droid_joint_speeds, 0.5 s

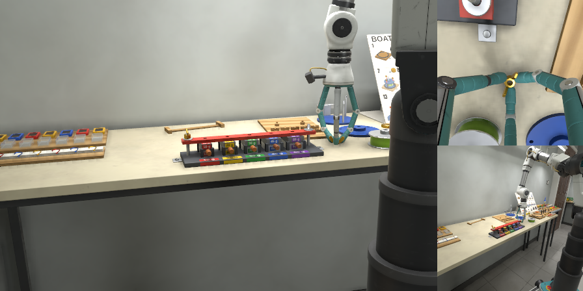R joints -29 121 -43 115 -82 13 -82, 201 -494 12, 0 1 -100, 12 -99 -1, 12, tips 0 -12 199, 10 7 200, -11 7 200. Torso joints 420. Base. Camera 25 737 342, 37 -89 -27, -92 -38 -3

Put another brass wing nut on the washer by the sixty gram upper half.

[0.23, 0.08, -0.16, 0.09, 0.15, 0.06, -0.16, 1.00, 0.000, 0.000, 0.000, -0.003, -0.002, -0.003, 0.002, -0.002, -0.002, 0.000, 0.000, 0.000, 0.000]
